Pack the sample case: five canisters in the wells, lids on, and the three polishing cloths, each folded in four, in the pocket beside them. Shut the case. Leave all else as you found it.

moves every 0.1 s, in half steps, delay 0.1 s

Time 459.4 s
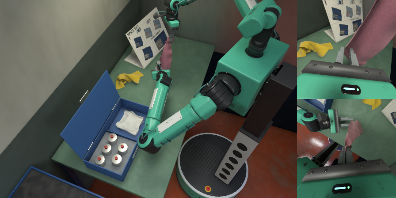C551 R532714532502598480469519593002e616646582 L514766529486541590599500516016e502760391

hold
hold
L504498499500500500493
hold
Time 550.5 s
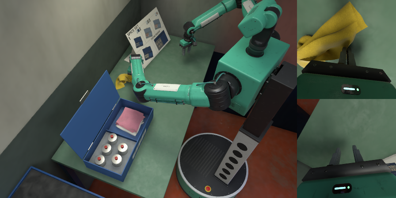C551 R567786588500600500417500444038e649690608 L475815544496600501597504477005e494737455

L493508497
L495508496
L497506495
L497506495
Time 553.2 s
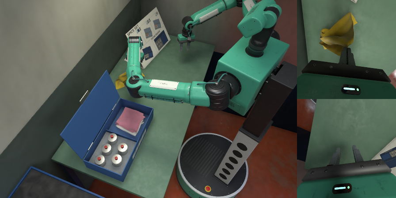C551 R562777586498600491403496477038e650688608 L476776542499600500596501472002e486720449

R496486491482518503500 L506432491500502500500
R493484490482516503500 L507432493500504500500
R493484490483516504500 L509434489
R491482491483518504500 L512436486503502500500
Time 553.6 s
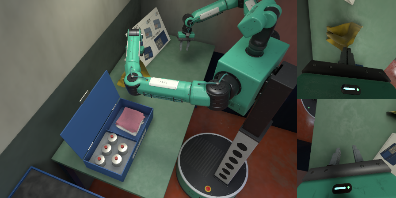C551 R561774584494597478401491491038e653690609 L478762541499600500595501470002e484713448

R492484489482516503500 L514440482503502500500
R488482486481516501500e500506500 L516440481503502500500
R486482483481516501500e490504500 L517442478503502500500
R483480483480514499500 L518442477502504503500
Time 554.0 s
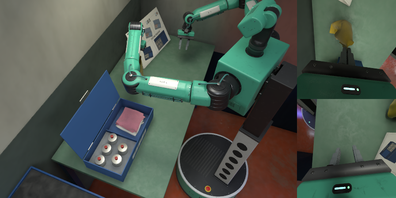C551 R559770582488594467401489505038e655691609 L480748538499600502595502468002e482708445

R483480480478514501500 L521442478502504503500
R483482480478514501500 L521444478504502502500
R483480483480512499500 L518442477503502500500e494466485
R481480479480512499500e490516500 L518442477503502500500e494452485
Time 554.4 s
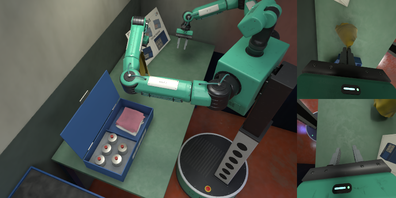C551 R555766579484587454402491517038e655693609 L484736533496600504594505466002e480703440

R481478479480514499500e484510499 L518442477503502500500e496462483
R482478481480514499500 L523448477503502500500e498470487
R483482480478514501500 L524458475501502502500e499466488
R482482481478512501500 L526464474e499460481
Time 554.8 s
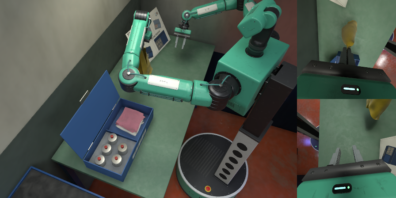C551 R551762575479579443404495528038e654695609 L489724529496600507593506465002e479694436

R482486481480512502500 L530472474
R481488479481512504500 L532478472
R481490479482512506500 L532480472
R481494479483510507500 L534480471e499478481
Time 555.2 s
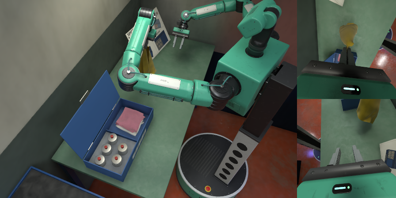C551 R546759571473569433407499537038e653699609 L495718524495600507593507464002e479688432

R481498479483510507500 L534480471e501466480
R482498481483510507500 L534480471e501474484
R483498483484510509500 L532482472e501486487
R487498485487508506500 L529484475
